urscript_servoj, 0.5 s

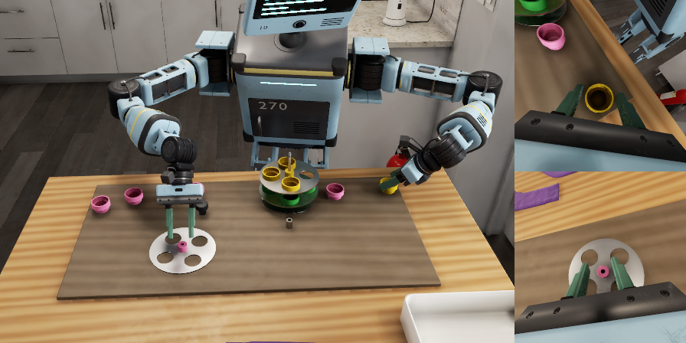R joints 117 44 -94 93 -121 56 51, 685 -224 69, 65 11 -75, 17 -99 0, 40. L joints 119 77 -100 110 -50 83 -94, 370 314 51, -34 -58 -74, -86 51 0, 62. Torso joints 391. Base. Camera 1614 87 920, -82 -10 -57, -12 99 -1
servoj([2.0493, 0.7665, -1.6342, 1.6301, -2.1193, 0.9758, 0.8832]) # right
rq_move(162) # right
servoj([2.0832, 1.3523, -1.7384, 1.9118, -0.8737, 1.4521, -1.6436]) # left
rq_move(112) # left
set_torso([0.391])
set_base([0.000, 0.000, 0.0000])

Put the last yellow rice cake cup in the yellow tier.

servoj([2.0711, 1.3502, -1.7413, 1.9091, -0.8793, 1.4422, -1.6513]) # left
rq_move(149) # left
